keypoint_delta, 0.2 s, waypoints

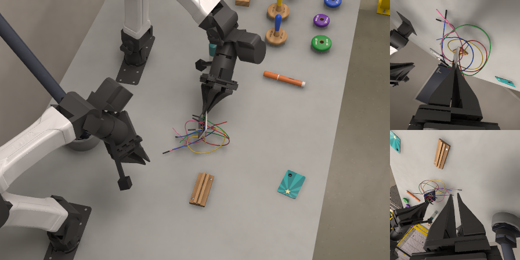R -161 1118 694, 39 89 23, -83 45 -33, 10. L -20 1181 880, -28 59 -76, 91 41 -2, 2. Camera 1278, -3 82 57, 100 4 0

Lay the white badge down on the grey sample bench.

R500500500500500500500500500 L505519500481492500491492500
